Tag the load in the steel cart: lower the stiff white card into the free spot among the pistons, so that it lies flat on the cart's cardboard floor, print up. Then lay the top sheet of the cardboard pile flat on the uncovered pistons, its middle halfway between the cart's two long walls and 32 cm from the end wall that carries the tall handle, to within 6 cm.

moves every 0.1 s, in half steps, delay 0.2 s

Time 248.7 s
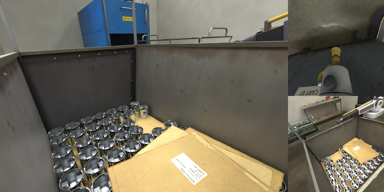C522 R623558432500600500561500421040e627503408

hold
R499490499
R497472497
R493444493
R489418488
R485396487
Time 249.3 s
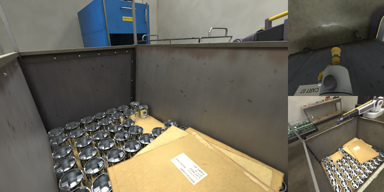C522 R622555431500600500561500421040e627502408

R484384485
R484382485
R485380484
R484384485
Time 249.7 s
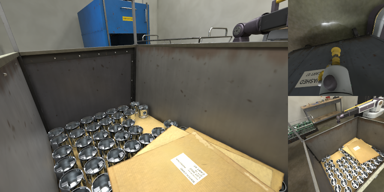C522 R619533428500600500561500421040e624481404

R485388487
R486406488
R492428491
R495456494
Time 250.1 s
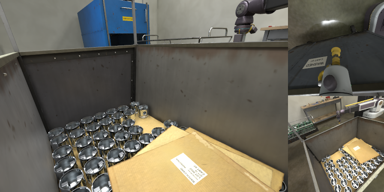C522 R616512426500600500561500421040e622464401

hold
hold
hold
R500498500
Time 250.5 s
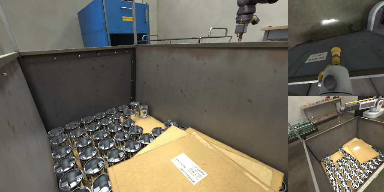C522 R616507425500600500561500421040e622459401

R500488500e499488499
R500472500e500472500
R500456500e500456500
R500444500e500446500
R500444500e500446500
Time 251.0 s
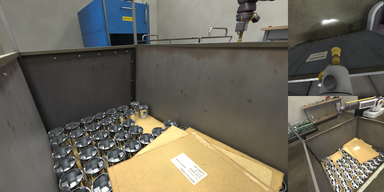C522 R616502425500600500561500421040e622454401

R500450500e500452500
R500458500e500458500
R500460500e500458500
R500466500e500464500
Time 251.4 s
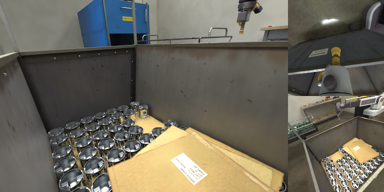C522 R616493425500600500561500421040e622445401

R500480500
hold
hold
hold
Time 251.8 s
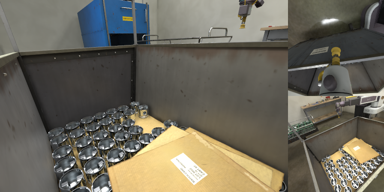C522 R616489425500600500561500421040e622441401

hold
hold
R485500487
R468500472
R444500451
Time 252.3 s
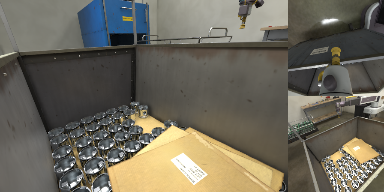C522 R615488425500600500561500421040e621440400

R426500435
R412502423
R404502417
R404502417
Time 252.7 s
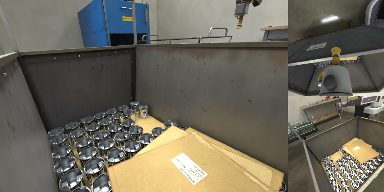C522 R602489414500600500561500421040e611441390

R402504416
R404508417
R404514417
R404524417
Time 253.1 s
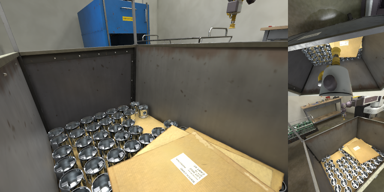C522 R585489398500600500561500421040e596441376

R406532420
R409540423
R411546425
R412556426
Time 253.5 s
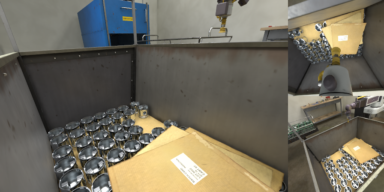C522 R567495383500600500561500421040e581446363

R413562428
R416566431
R417566432
R416568431
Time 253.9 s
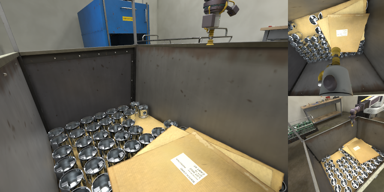C522 R551506370500600500561500421040e568455352

R416568431
R419566431
R419566431
R417566432
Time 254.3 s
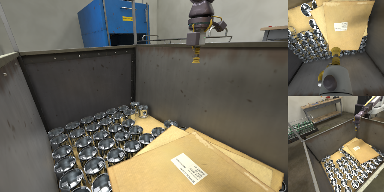C522 R537517359500600500561500421040e557463344

R417568432
R417568432
R417568432
R417566432
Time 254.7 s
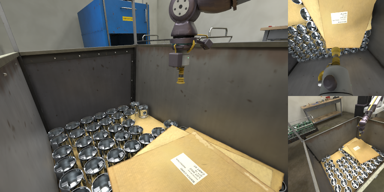C522 R519532344500600500561500421040e540477331

R417566432
R416568431
R416568431
R415568429
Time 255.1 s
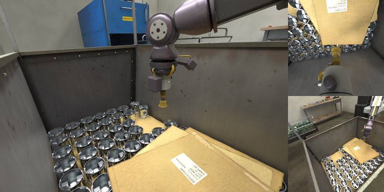C522 R504544331500600500561500421040e525488321

R417568429
R420566432
R427560440
R439548450
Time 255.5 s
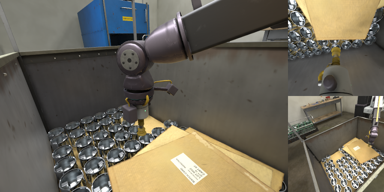C522 R490555320500600500561500421040e514497313

R456534465
R477518481
hold
R499502499
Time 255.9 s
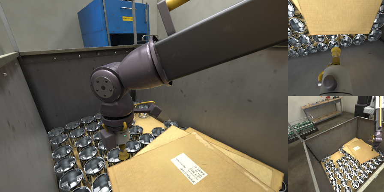C522 R479564311500600500561500421040e501507305

hold
hold
R494510511
R486524524
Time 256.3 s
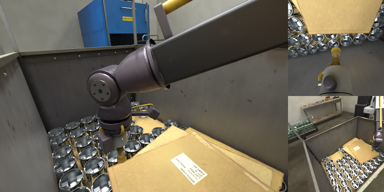C522 R479565311500600500561500421040e501507304

R474546543500500497500
R468560557499500496500
R461572569499500496500
R458578575499500496500
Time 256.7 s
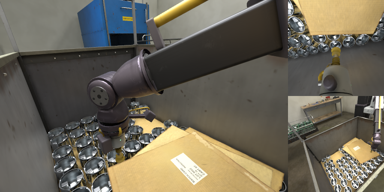C522 R475572317501600500561499421040e496514311

R456582576500498494500
R456582576500498494500
R456580576499498496500
R458580572499500496500
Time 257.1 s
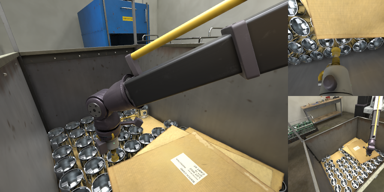C522 R467587332505600499562496421040e486528324

R464582567
R471582551500500497500
R483570532
R491554514
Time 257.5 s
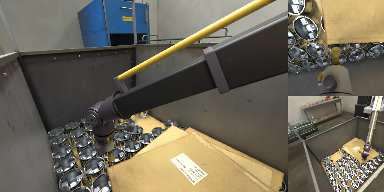C522 R460602344507600498562494421040e477542336

R497528503
hold
R500502500
hold
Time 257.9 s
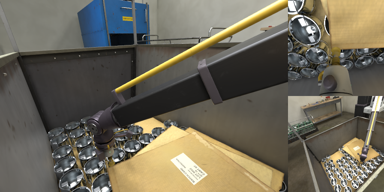C522 R459609346507600498562494421040e476549338

hold
R500510500501500499460
R499522499
R496532498
R497534500
R497530500
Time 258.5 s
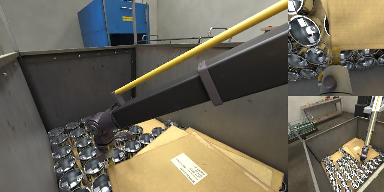C522 R459612346508600499562494421000e475552337

R500522500
R500512500
hold
hold
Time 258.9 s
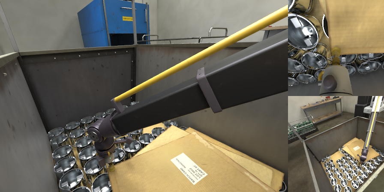C522 R459617346508600499562495421000e475556337

R500500500
hold
R497494500499498499500
R494486500499494499500
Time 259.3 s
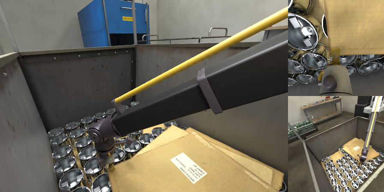C522 R459617346507600499562495421000e475556337

R484474501499490499500
R475466499499484501500
R465468500499480501500
R459482500500476503500
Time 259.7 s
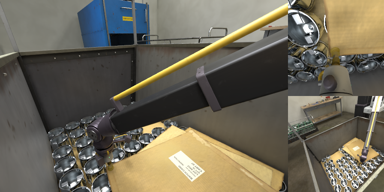C522 R456613346507600499566495425000e473553338

R455494501500472503500
R452500501500470503500
R452500498501470504500
R452500498501472504500
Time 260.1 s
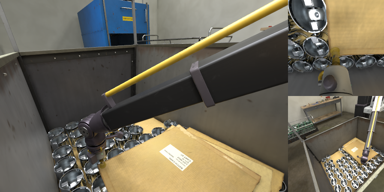C522 R448611346504600500578497438000e467551337

R453500500501474504500
R452500501501474504500
R453502500503472506500
R453502500503472506500
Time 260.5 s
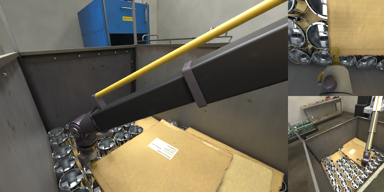C522 R439611346501600501588500452000e459551337

R453502500503470506500
R452502501503470506500
R453502500504472507500
R453500500504472507500
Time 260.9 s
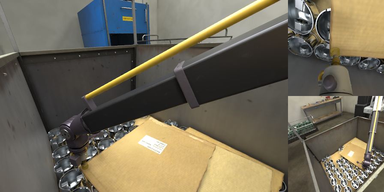C522 R431611346498600503595503469000e453552336

R460506499503476506500
R472518499501482504500
R483528499500488503500
R494530500
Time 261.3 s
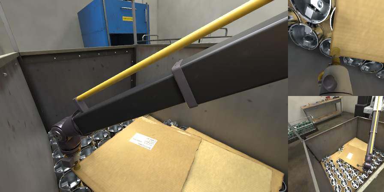C522 R423613346494600504599507485000e447553336

R497524500
R500514500
hold
hold
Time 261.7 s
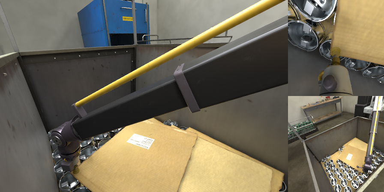C522 R422617346493600504599507487000e446558336

R503502500501502501530
hold
hold
R501498501500500503500
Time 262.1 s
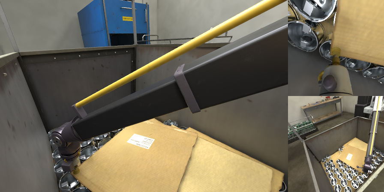C522 R422617346493600505599508487000e446558336

R507484504
R515468508500496500500
R529448514499494499500
R542436521497490497500
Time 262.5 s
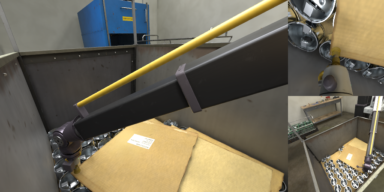C522 R423615346492600505599508487040e448556336

R560436532497486497500
R574446538497482494500
R590464544496478493500
R602478550496474493500
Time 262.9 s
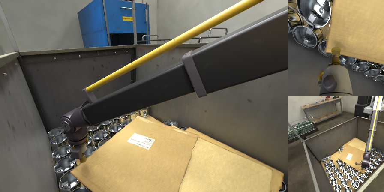C522 R433604352494600502600506495040e457545342

R607490553496472493500
R607494553495472494500
R607492553493472493500
R609492555493474493500
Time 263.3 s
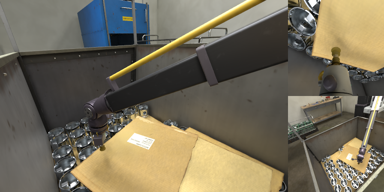C522 R453601361498600499599502512040e474542351

R607492553493472493500
R607494553495474494500
R603496552495476494500
R602502550495480494500
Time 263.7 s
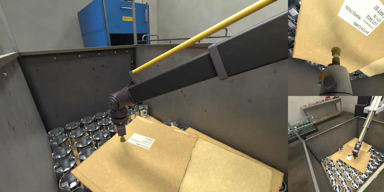C522 R473600371503600494595499530040e491540362

R592512546496486496500
R582520541499490499500
R564520530
R547518524500498500500
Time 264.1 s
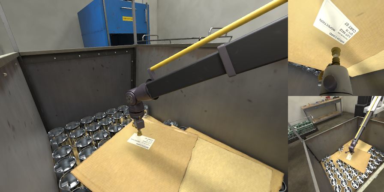C522 R491601379506600492592498539040e505541370

R525510512
R511506506
hold
hold
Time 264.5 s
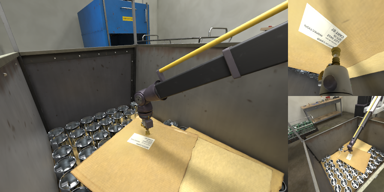C522 R497604383506600492591498540040e511543373

hold
R497510500500496500500
R494524500500492500500
R492542500499486501500
R490552501500482503500
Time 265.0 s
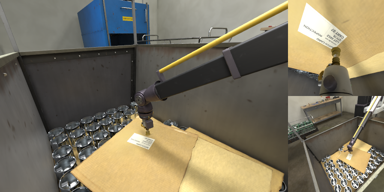C522 R497605383506600492591498542040e511545373

R492552500500482503500
R492544500501488501500
R497532500500494500500
R500520500
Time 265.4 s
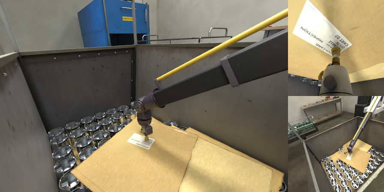C522 R495615383506600493586499551040e509554373

R500510500
hold
hold
hold
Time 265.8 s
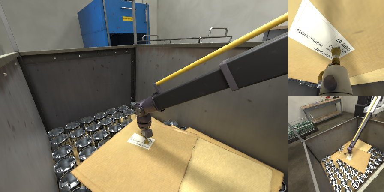C522 R495617383506600493585499552040e509556373

hold
hold
R501500501500498500460
hold
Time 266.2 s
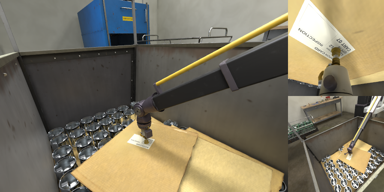C522 R495617383506600493585499552040e509556373

hold
hold
hold
hold
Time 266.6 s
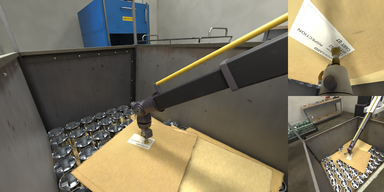C522 R495617383506600493585499553000e509556373

hold
R501484499501500501500
R501466499503502503500
R501444504504502504500
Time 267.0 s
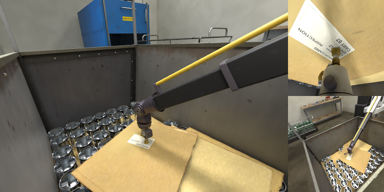C522 R495617383506600493585499553000e509556373

R504436516505502506500
R514446547505504506500
R524462579508506506500
R530482603507508504500
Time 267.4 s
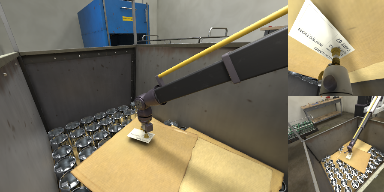C522 R496606386502600496586500552000e512546374

R533494611507508504500
R532498613507508504500
R532498613507508504500
R534496616508508506500
